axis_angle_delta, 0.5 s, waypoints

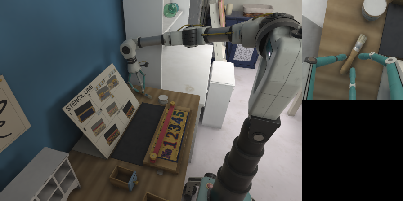R 641 -271 37, -22 -5 -98, 22 97 -10, 36, tips 0 -24 199, 22 12 200, -21 12 199. Base. Camera 176 634 716, 32 -73 -60, -92 -39 -2

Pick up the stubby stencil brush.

position: 0.0 -0.1 -2.7; rotation: 0.69 -0.72 -0.10 0.2; thumb: 0.0 0.1 0.0; index: 0.0 0.0 0.0; middle: 0.0 0.0 0.0
base: 0.0 0.0 0.0
